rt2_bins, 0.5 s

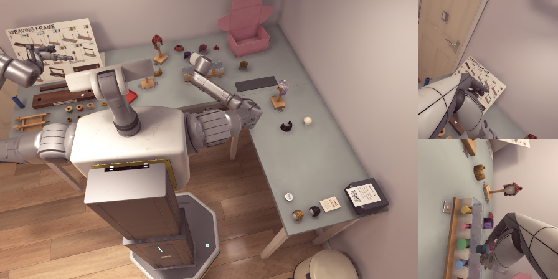R 771 -251 872, 54 -46 -71, 67 74 4, 8, tips 16 33 134, 17 67 135, 7 48 67, -11 46 60. L 541 340 1198, 66 -62 -43, -63 -76 14, 104, tips 9 10 133, 25 -112 135, 6 -113 135, -11 -113 131. Base. Camera -411 -188 1954, 53 -4 -85, -9 -100 -1

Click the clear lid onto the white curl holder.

0 127 127 138 128 128 128 255 128 128 127 128 127 128 128 128 128 128 128 128 128 128 128 128 128 128 0 128 128 128 128 128 128 128 128 128 128 128 128 128 128 128
